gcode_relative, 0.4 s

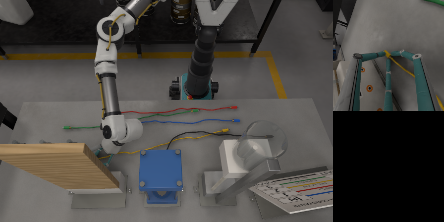R 701 -528 796, 18 -65 -74, -19 72 -67, 20, tips 0 -17 200, 14 8 199, -14 8 199. Base. Camera 980 -196 1738, -50 -2 -87, -4 100 0

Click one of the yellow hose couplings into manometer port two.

G91 G1 X0.0 Y0.1 Z-0.9 A0.0 B0.0 C0.0 S14.5
M100 (index) -11.5 -6.2 -3.8
M100 (middle) 11.7 -6.1 -4.1
